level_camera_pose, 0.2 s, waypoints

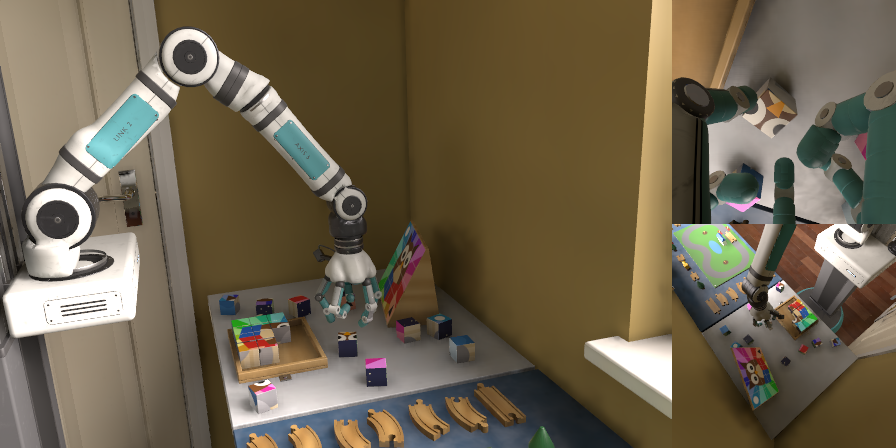R 3 551 1236, 0 100 0, 98 0 -20, 51, tips 0 -47 147, 26 -8 108, 16 22 146, -15 21 146, -25 -8 108. Base. Camera 631, -2 27 96, 100 6 0
R501638559500600500598500480051t500500500i500500500m500500500r500500500l500500500 B500500500

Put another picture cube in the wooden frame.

R500640558500600500599500485051r500501500
